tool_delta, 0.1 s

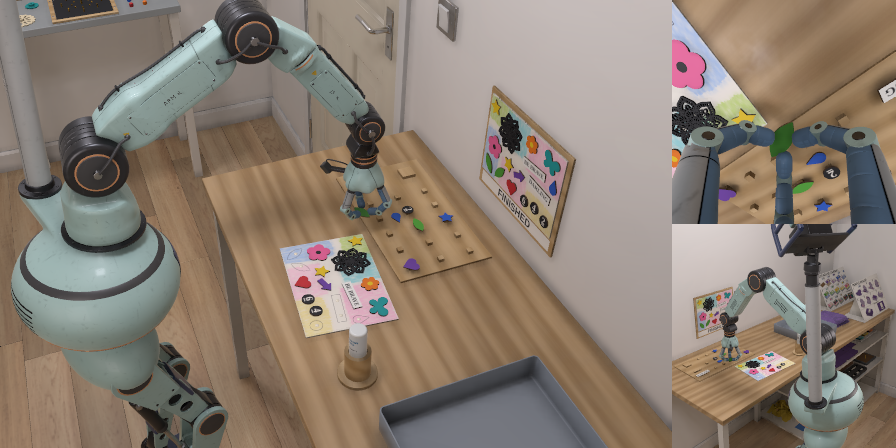R 56 1119 1351, 1 100 1, 74 -1 68, 21, tips 0 -20 133, 16 9 132, -15 9 132. Base. Camera 1968, -1 65 76, 100 1 0

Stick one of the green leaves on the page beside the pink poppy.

R504484499502500482485t500504498i498498499m503498498 B500500500
